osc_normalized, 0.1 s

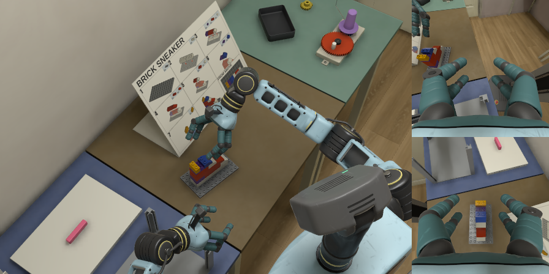R 555 -82 184, -1 71 -70, 100 2 0, 69, tips 19 -43 131, 19 42 132, -19 44 132, -19 -44 132. L 337 52 210, 0 -82 -57, -100 -1 1, 44, tips 19 30 131, 19 -30 131, -19 -31 131, -19 30 131. Base. Camera -96 421 1446, 44 -35 -83, -64 -77 -2

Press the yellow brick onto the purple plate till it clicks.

[0.002, -0.048, 0.029, 0.000, 0.000, 0.000, -0.29, 0.000, 0.000, 0.000, 0.000, 0.000, 0.000, 0.000, 0.000, 0.000, 0.000, 0.000, 0.000, 0.001, -0.002, 0.000, 0.000, 0.000, 0.000, 0.21, 0.000, 0.000, 0.000, 0.000, 0.000, 0.000, 0.000, 0.000, 0.000, 0.000, 0.000, 0.000, 0.000, 0.000, 0.000]
